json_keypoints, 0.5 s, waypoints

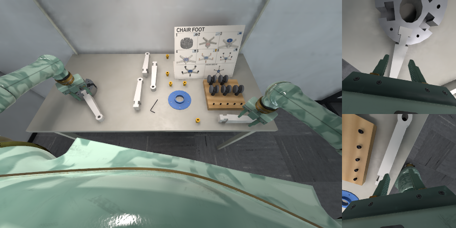R 418 -310 99, -1 0 -100, -67 -74 0, 52. L 414 586 77, 1 0 -100, 77 -64 1, 54. Base. Camera 114 12 618, 45 9 -89, 19 -98 0
{"right": {"points": [419.0, -310.2, 219.3, 442.2, -283.3, 99.2, 394.1, -336.6, 99.4]}, "left": {"points": [413.4, 586.3, 197.1, 442.4, 562.5, 77.3, 386.1, 609.8, 76.8]}, "base": [0.0, 0.0, 0.000]}

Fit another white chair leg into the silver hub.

{"right": {"points": [446.3, -282.8, 221.8, 481.4, -275.9, 101.8, 410.7, -288.5, 101.8]}, "left": {"points": [413.6, 586.2, 196.7, 442.4, 562.3, 77.0, 386.1, 609.7, 76.5]}}
